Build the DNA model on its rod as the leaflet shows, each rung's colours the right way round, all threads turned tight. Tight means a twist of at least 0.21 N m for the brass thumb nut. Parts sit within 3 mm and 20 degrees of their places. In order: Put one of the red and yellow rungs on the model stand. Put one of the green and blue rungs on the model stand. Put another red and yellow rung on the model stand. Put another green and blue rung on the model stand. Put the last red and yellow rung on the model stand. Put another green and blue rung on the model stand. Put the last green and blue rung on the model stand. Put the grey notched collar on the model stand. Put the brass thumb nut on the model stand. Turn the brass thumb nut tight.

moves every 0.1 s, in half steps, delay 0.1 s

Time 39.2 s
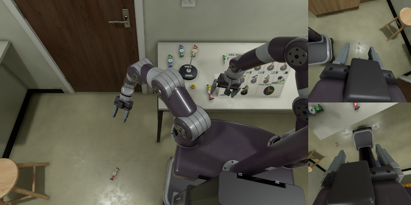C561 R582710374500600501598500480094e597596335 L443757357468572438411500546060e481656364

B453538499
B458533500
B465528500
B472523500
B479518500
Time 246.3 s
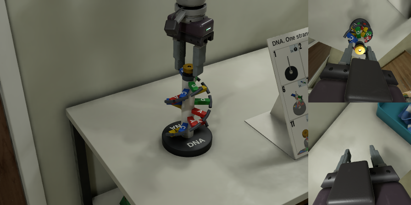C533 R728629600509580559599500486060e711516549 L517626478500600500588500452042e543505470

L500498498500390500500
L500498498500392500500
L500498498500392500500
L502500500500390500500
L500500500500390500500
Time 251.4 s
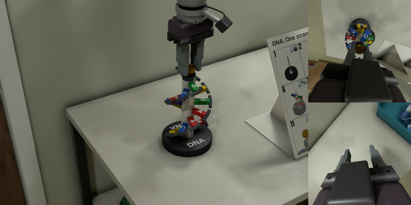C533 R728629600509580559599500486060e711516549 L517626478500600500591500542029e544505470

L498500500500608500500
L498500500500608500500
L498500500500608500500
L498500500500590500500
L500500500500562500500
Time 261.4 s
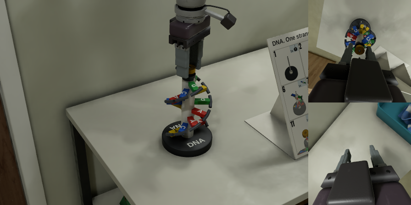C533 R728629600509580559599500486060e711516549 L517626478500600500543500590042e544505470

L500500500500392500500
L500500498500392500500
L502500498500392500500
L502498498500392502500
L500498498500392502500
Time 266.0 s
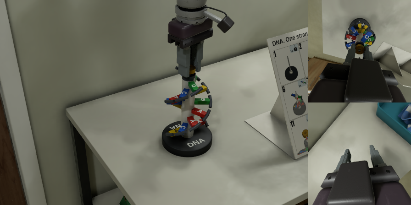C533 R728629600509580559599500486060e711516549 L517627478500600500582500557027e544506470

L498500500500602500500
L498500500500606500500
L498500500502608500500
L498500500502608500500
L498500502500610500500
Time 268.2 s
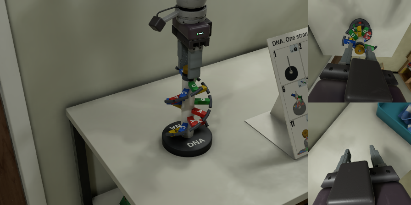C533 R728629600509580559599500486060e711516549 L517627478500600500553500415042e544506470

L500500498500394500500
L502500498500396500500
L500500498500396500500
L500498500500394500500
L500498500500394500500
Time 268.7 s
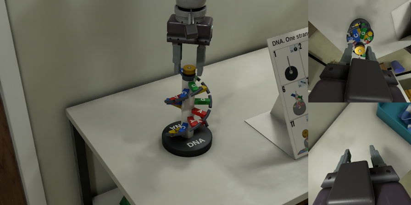C533 R728629600509580559599500486060e711516549 L517627478500600500599500488042e544506470

L502500498500396500500
L502500498500394500500
L500500498500394500500
L500498498500396500500
L500498498500394500500
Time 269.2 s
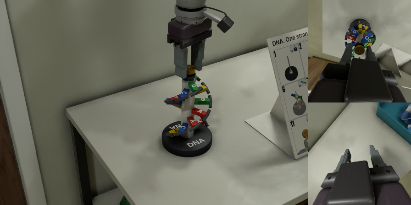C533 R728629600509580559599500486060e711516549 L517627478500600500559500581042e544506470

L502498500500394500500
L502500500500394500500
L500500498500394500500
L500500498500394500500
L500498498500396500500
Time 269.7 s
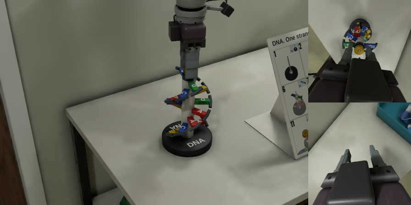C533 R728629600509580559599500486060e711516549 L517627478500600500465500594042e544506470

L500498498500396500500
L500500498500394502500
L502500500500394502500
L502498500500394500500
L500498498500394500500
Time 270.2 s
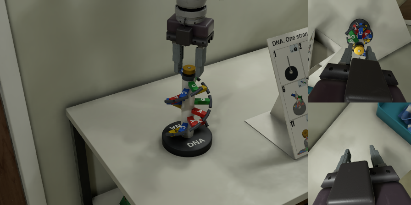C533 R728629600509580559599500486060e711516549 L517627478500600500403500523042e544506470

L500500498500404500500
L500500498500442500500
hold
hold
L502498500500500500460
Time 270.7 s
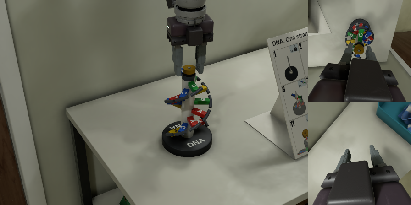C533 R728629600509580559599500486060e711516549 L517627478500600500402500478042e544506470

L502498500500500500460
L500500498500502500467
hold
L500500498500510500500
L500500498502548500500
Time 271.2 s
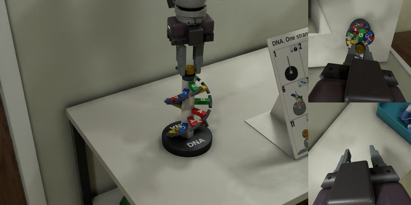C533 R728629600509580559599500486060e711516549 L517627478500600499402500481027e544506470

L500500498502588500500
L500500498500608500500
L498500498500612500500
L498500498502610500500
L498500498502608500500
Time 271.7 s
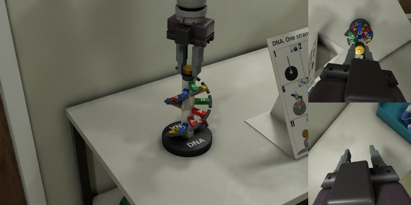C533 R728629600509580559599500486060e711516549 L517627478500600500426500567027e544506470

L498500498500608500500
L498500498500610500500
L498500498500610500500
L498500498500608500500
L498500498500610500500
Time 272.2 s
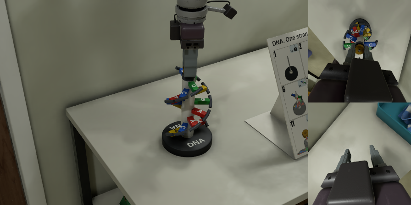C533 R728629600509580559599500486060e711516549 L517627478500600500518500598027e544506470

L498500498500610500500
L498500498500610500500
L498500500500610500500
L498500500500610500500
L498500500500608500500
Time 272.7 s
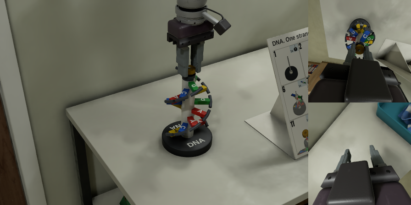C533 R728629600509580559599500486060e711516549 L517627478500600500593500537027e544506470

L498500500500610500500
L498500500500608500500
L498500500500600500500
L498500500500590500500
L500500500500574500500
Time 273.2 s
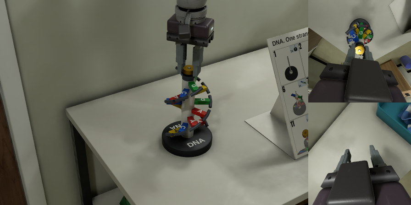C533 R728629600509580559599500486060e711516549 L517627478500600500585500447027e544506470

L500500500500558500500
L500500500500542500500
L500500500500530500500
L500500500500526500500
L500500500500524500500
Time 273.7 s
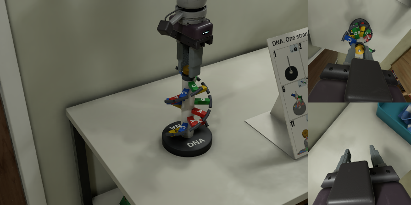C533 R728629600509580559599500486060e711516549 L517627478500600500558500419027e544506470

L500500500500524500500
L500500500500522500500
L500500500500514500500
hold
hold
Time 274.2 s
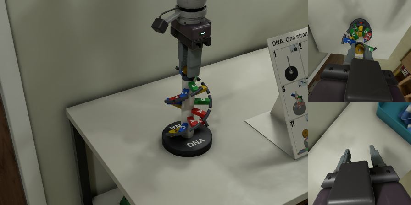C533 R728629600509580559599500486060e711516549 L517627478500600500547500412027e544506470

L500500500500502500523
hold
hold
hold
L500494498
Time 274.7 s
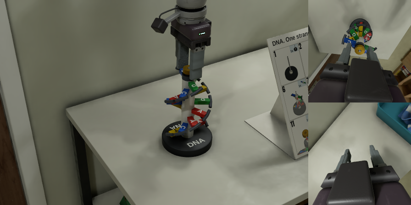C533 R728629600509580559599500486060e711516549 L517627478500600500546500411050e544506470

L501476496500498500500
L500456490500498500510
L493436473
L485432450
L474454417
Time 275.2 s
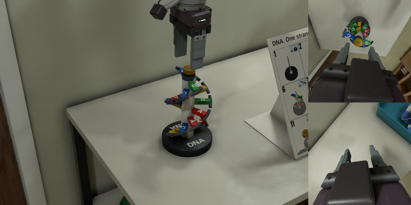C533 R728629600509580559599500486060e711516549 L516617474499600500547500412060e549500467

L464476393
L463490389
L468494402
L476496427
L487496450
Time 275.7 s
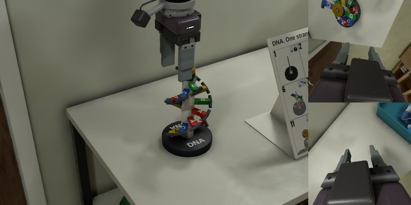C533 R728628600509580559599500486060e711516549 L507611448500600501547501412060e548498451

L492496467
L496498480
L496500489
L496500491
hold
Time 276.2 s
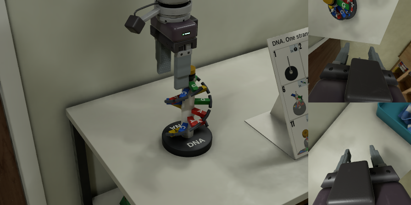C533 R728629600509580559599500486060e711516549 L506611442500600500547500412060e548498449

hold
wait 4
L500500502
hold
hold
hold
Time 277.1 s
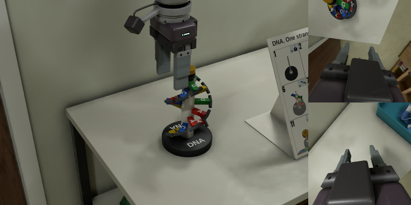C533 R728629600509580559599500486060e711516549 L506611442500600500547500412060e548498449

hold
hold
hold
hold
hold
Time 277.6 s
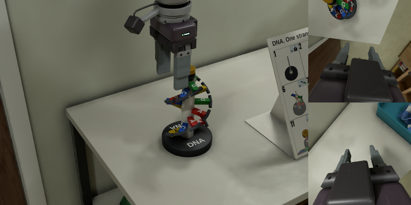C533 R728629600509580559599500486060e711516549 L506611442500600500547500412060e548498449

hold
hold
hold
hold
hold
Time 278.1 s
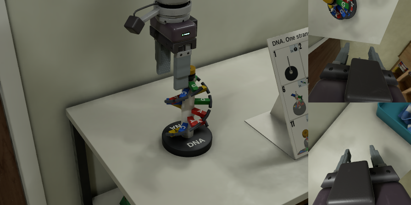C533 R728629600509580559599500486060e711516549 L506611442500600500547500412060e548498449

done
